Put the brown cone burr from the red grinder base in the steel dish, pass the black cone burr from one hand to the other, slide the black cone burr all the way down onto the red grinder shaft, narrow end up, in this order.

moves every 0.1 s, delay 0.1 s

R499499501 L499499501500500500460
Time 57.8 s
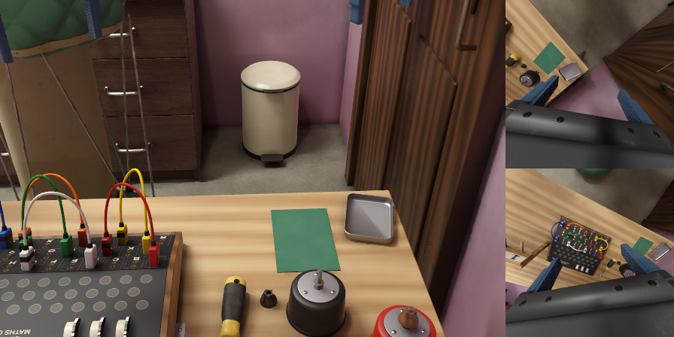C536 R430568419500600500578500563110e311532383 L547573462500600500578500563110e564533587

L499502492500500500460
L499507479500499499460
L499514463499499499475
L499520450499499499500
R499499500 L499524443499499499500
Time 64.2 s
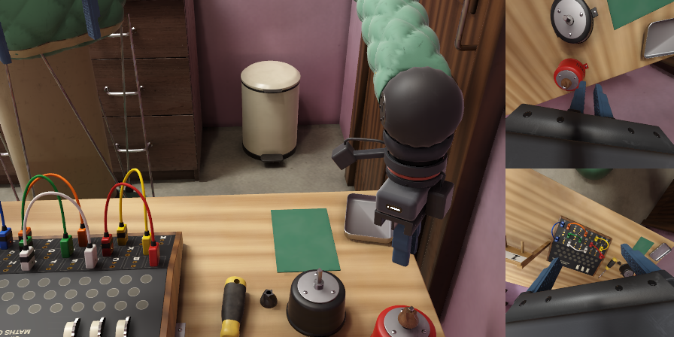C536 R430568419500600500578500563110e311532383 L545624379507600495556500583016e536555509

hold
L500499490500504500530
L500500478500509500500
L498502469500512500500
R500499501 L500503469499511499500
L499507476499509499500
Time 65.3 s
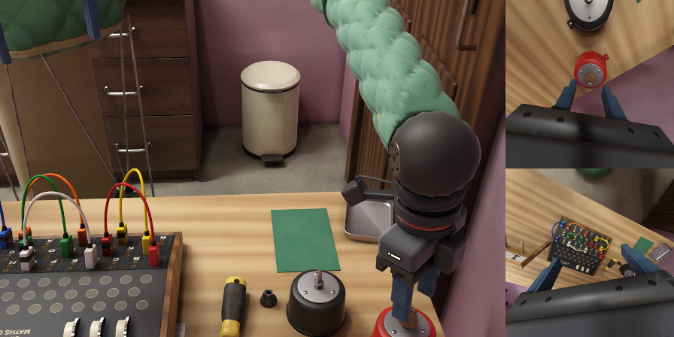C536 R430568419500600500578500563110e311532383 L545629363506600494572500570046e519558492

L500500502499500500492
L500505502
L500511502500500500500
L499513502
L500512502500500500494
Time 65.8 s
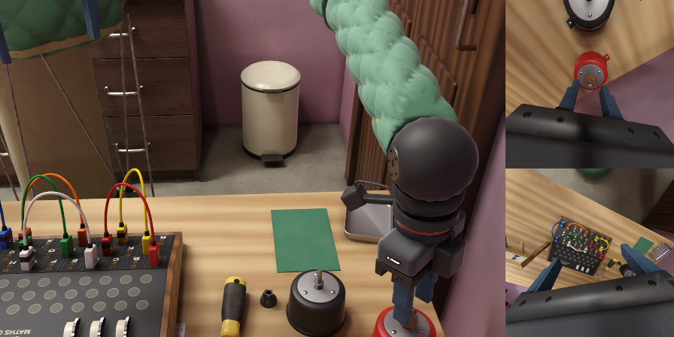C536 R430568419500600500578500563110e311532383 L545633363506600494572500569038e518561491

R500498502 L500510503
L499508502
L499504502
hold
hold
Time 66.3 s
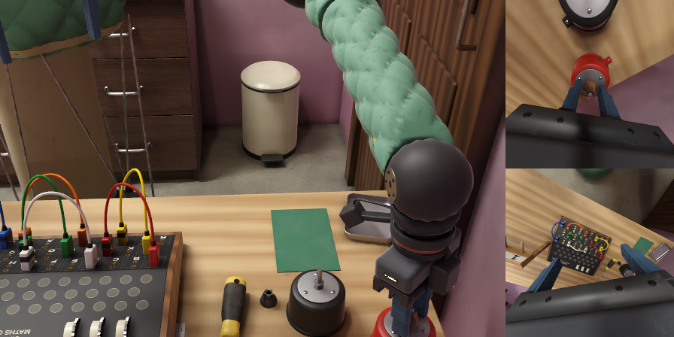C536 R430568419500600500578500563110e311532383 L545638363506600494572500569032e517563491

L500498503500500500482
hold
hold
L499498502
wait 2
L499496502
L499493502
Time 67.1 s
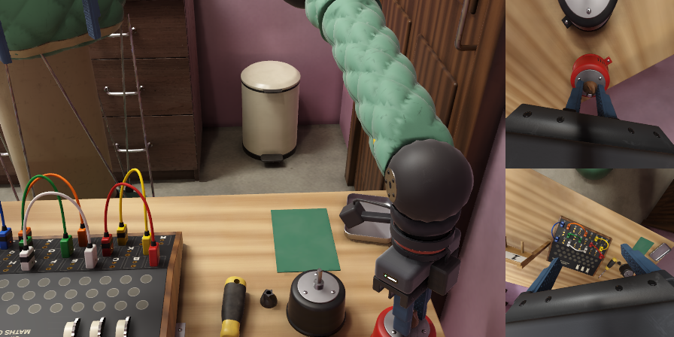C536 R430568419500600500578500563110e311532383 L545638363506600494572500569025e517563491

L499489502
L499485502
L499486502
L499488502
L499488502
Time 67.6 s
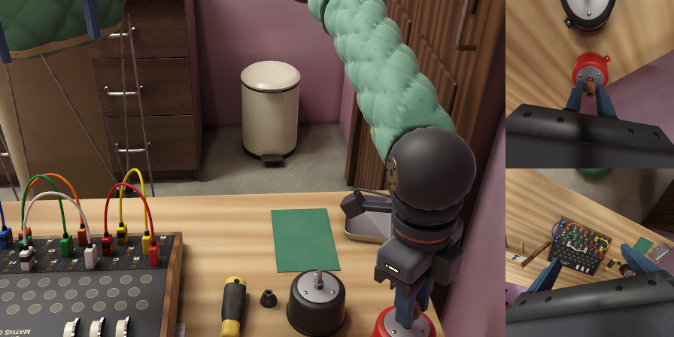C536 R430568419500600500578500563110e311532383 L545633363506600494572500569025e518560491

L499486502
L500483505499498500500
L501481511499496500500
L501483528500490500500
L500487546500484501500
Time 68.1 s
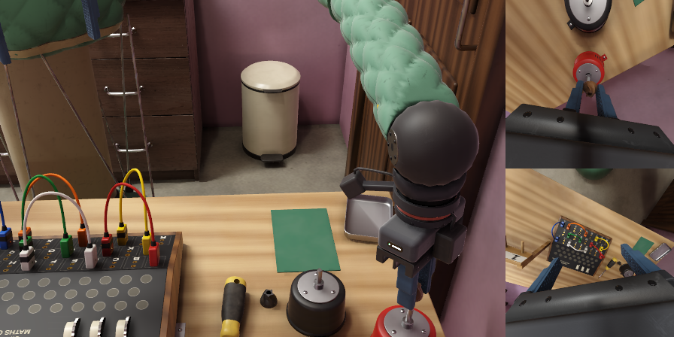C536 R430568418500600500578500563110e311532383 L545625368507600494567500574025e526556498

L501493560500481501500
L500496566501480501500
L499498569501479501500
L498499567501479501500
L499501567501479501500
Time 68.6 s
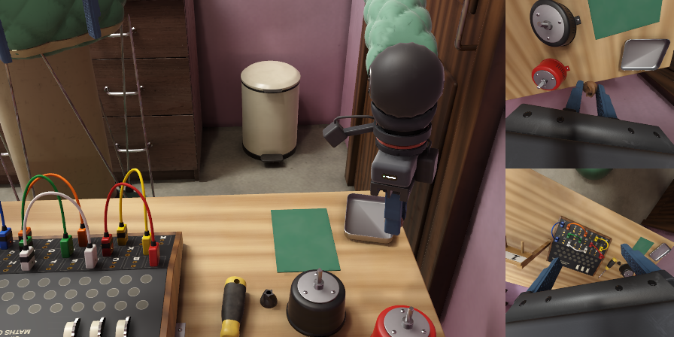C536 R430568419500600500578500563110e311532383 L545623401509600496536500593025e549553529

L499503566501480501500
R500499501 L500512559501482501500
L500522548500485501500
L500531533500488500500
L500534520501492500500
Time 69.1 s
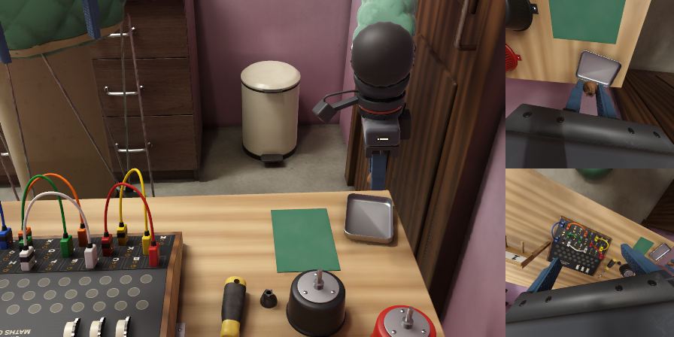C536 R430568419500600500578500563110e311532383 L545632428509600499506501600025e558557553

L499532509501496500500
L499525504500498500500
L499514502
hold
hold
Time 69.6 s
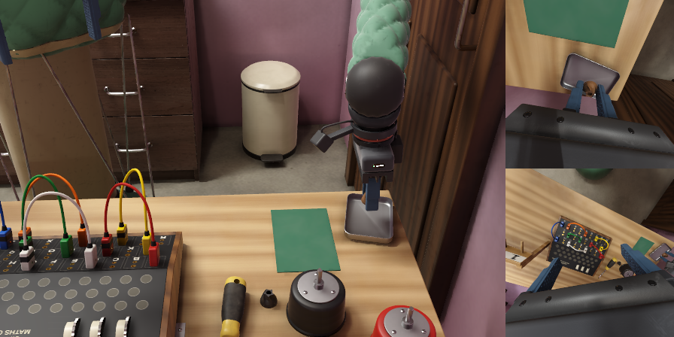C536 R430568419500600500578500563110e311532383 L545643430509600500502500600025e558563553

R500498502
hold
L500499501
L500498502
hold
hold
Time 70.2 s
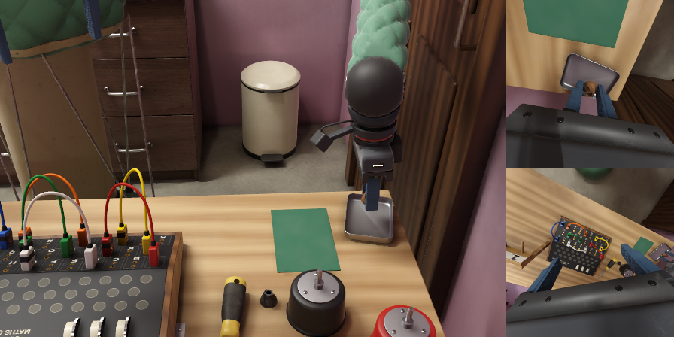C536 R430568419500600500578500563110e311532383 L545643430509600500502500600025e558562554

hold
L501506501
L503514500
L503518501
L501515501
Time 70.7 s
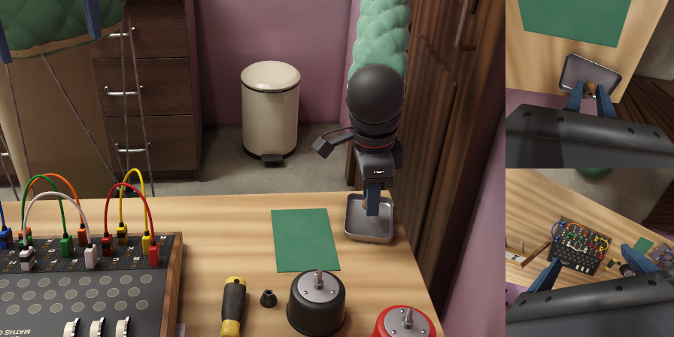C536 R430568419500600500578500563110e311532383 L546648430509600500502500600025e558565553

L500511501
L500506501500500500513
R499498501
hold
hold
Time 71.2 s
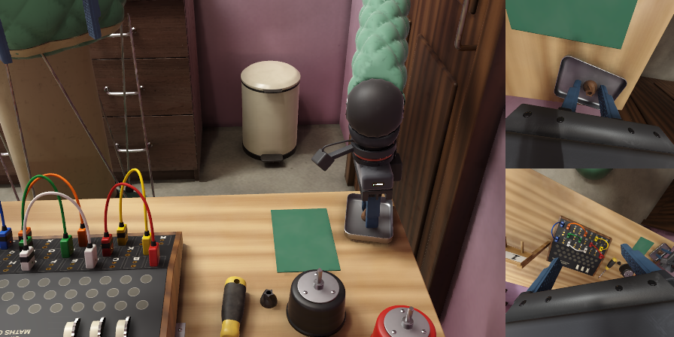C536 R430568419500600500578500563110e311532383 L546652430509600500502500600038e557567552

hold
hold
Re504496500
Re502489501
Re499482502
Re500479503
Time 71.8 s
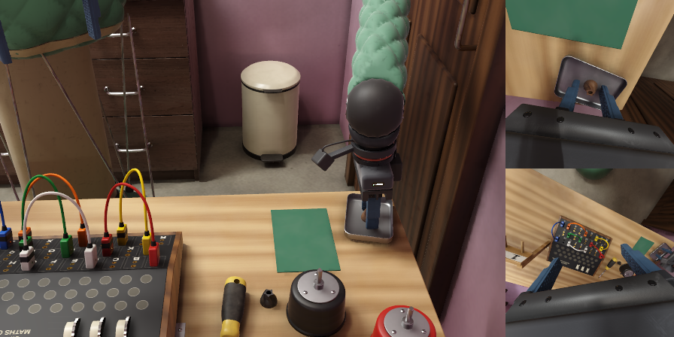C536 R430568418500600500578500563110e310527384 L546652430509600500502500600038e557567552

Re500479503
Re503478504
Re502479504
Re502480504
Re504478505
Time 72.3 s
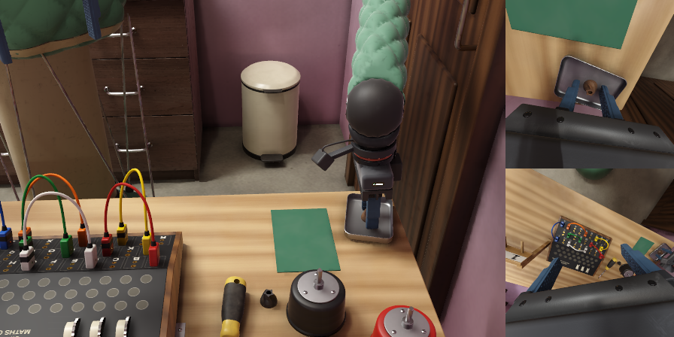C536 R430568418500600500578500563110e308514387 L546652430509600500502500600038e557567552

Re504479505
hold
Re505495500
hold
hold
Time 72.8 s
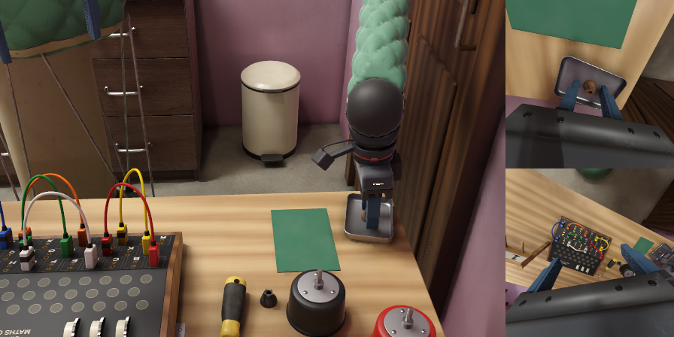C536 R430568418500600500578500563110e307507389 L546652430509600500502500600038e557567552

hold
hold
R510506497500500500460 L500489501
R522515491500500500460 L500478501499499500500
R534524486500500500460 L500470498497497501500
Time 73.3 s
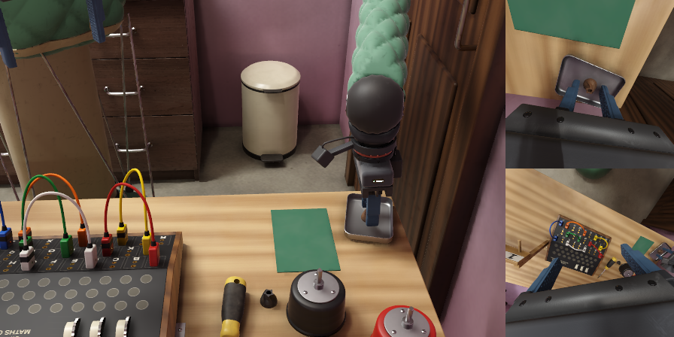C536 R434571417500600500578500563091e312509388 L546648430509600500502500600038e558565553

R543531481500500500460e547511491 L500467494494494502512
R547534480499500500468e551512492 L500468487488489505500
R547534479e552515494 L500472482482484508500e502503511
R547533480e552518495 L500477480480481511500
R548534479e553522496 L499480479480481512500
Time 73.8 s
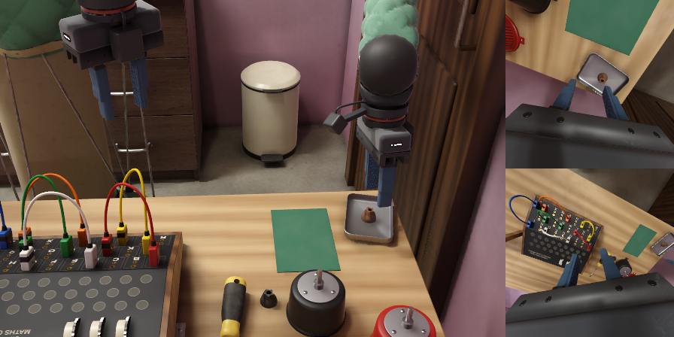C536 R459589405499600500578501563038e335514384 L546633422500597477478522595050e560563560

R548534478e553523498 L500484479480481514500
R547534478e553522501 L500485478480482515500
R548535478e554524503 L500484478481482516500
R547534478e554526505 L500484479482483517500
R543535479 L499483478482484519500
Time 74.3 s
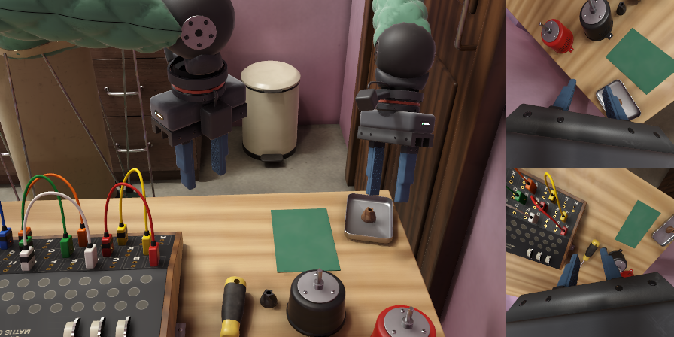C536 R484608393499600500578501563038e361524385 L547625410488582444441539570050e560571568

R539537482 L499484479482485520500
R530538486 L499483479483486521500
R521538489 L499482479483487522500
R513538492 L498482479483488523500
R507535495 L499482480484490523500
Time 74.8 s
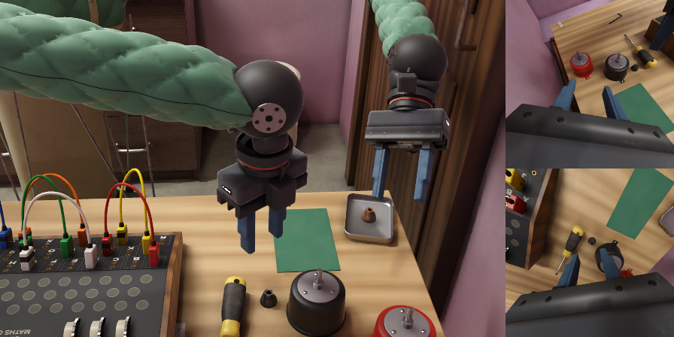C536 R500629386499600500578501563038e377538387 L547617399478554419413526541050e557584571

R503533498e516523505 L499482481485492523500
R500529499 L499484483486493521500
R499526500 L500488488489495517500
R498522501 L499492492493497511500
R499513501 L499494495496498506500
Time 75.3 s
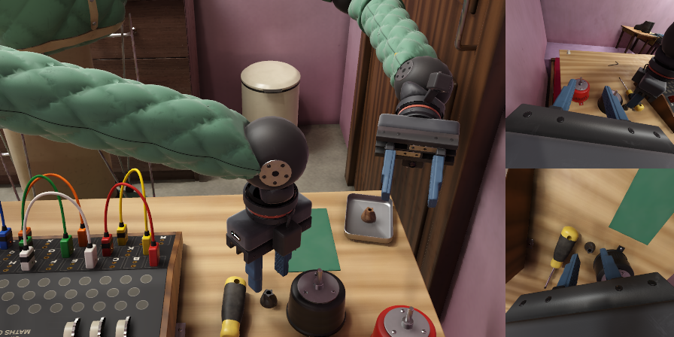C536 R501645386499600500578501563038e381546388 L548610391473528408404501528050e552598569

R499503500
L498497500499500500500
hold
hold
hold
hold
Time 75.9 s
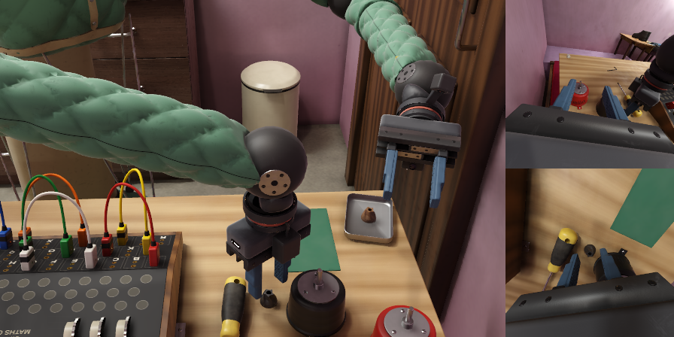C536 R501646386500600500578501563038e381547389 L548610391473526407404500527050e551599569

R498498501 L497498500
R498497501 L496497500
R498497500 L496497500
hold
hold
hold
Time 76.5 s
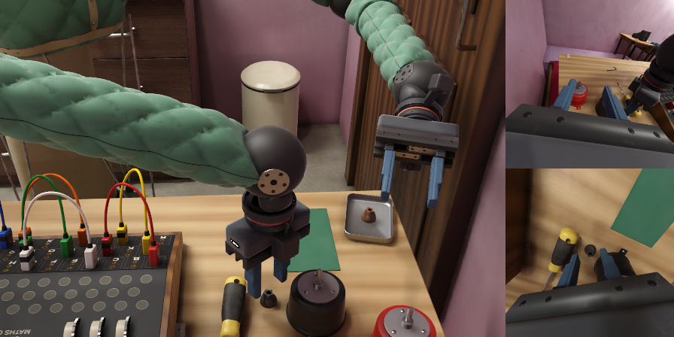C536 R500646386500600500578501563038e380547388 L547610391473526407404500527050e552599569

R499507500500507500497
R500515499500513499500
R500518499500511499500
R499513499500505500497
R499507500500502500500
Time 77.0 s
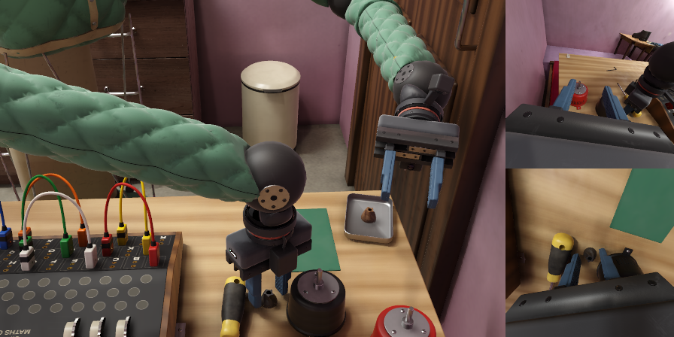C536 R501653385500600500586500552032e382551389 L547610391473526407404500527050e551599569

hold
hold
R498498500500500500497
hold
R499498500500500500497
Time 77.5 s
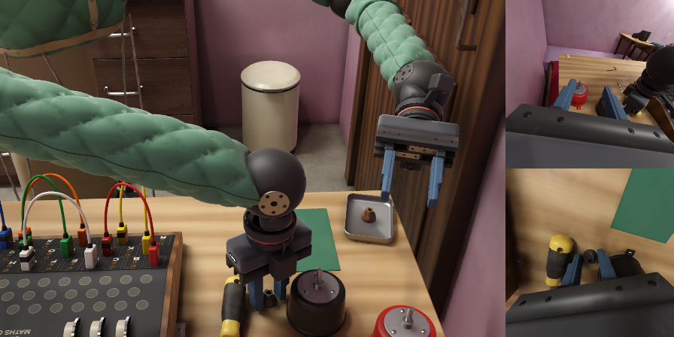C536 R501653385500600500586500551029e382551389 L547610391473526407404500527050e552599569

hold
R499498501500500500497
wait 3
R499500500
R499501500500500499496
R498501500500500499509
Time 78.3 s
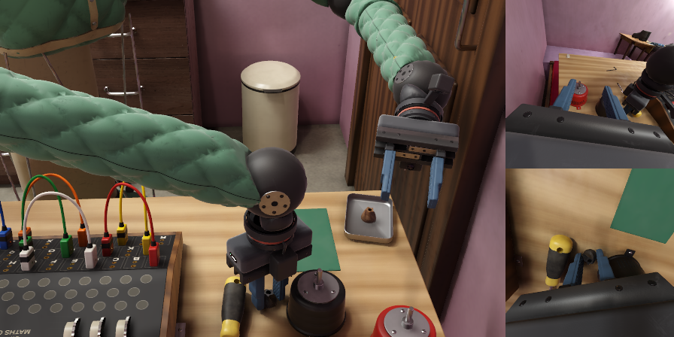C536 R501653385500600500586500551025e382551389 L547610391473526407404500527050e552599569

hold
hold
hold
hold
R499500500500500500510
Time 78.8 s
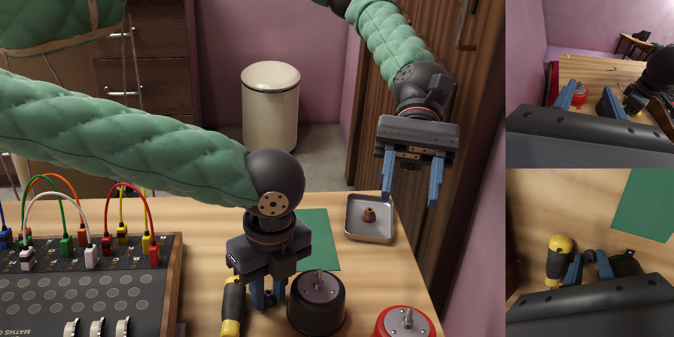C536 R501653385500600500586500551026e382551389 L547610391473526407404500527050e551599568

R498500500500500500504
R499499501500500500497
R499499501500500500497
hold
hold
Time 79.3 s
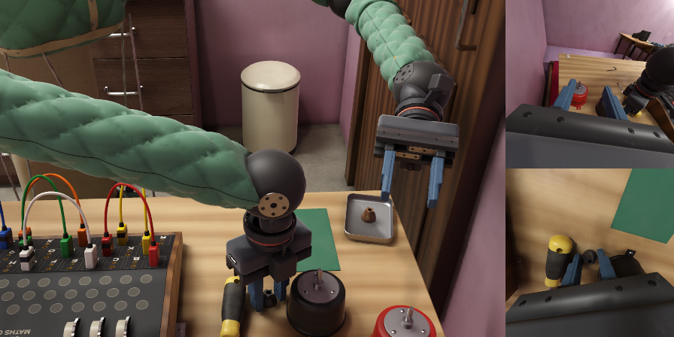C536 R501654385500600500586500551027e382551389 L547610391473526407404500527050e552599569

R499499500500500500497
hold
hold
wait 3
R498488500500500500495 L498499499
R498476500500501500500 L497499498500499500500
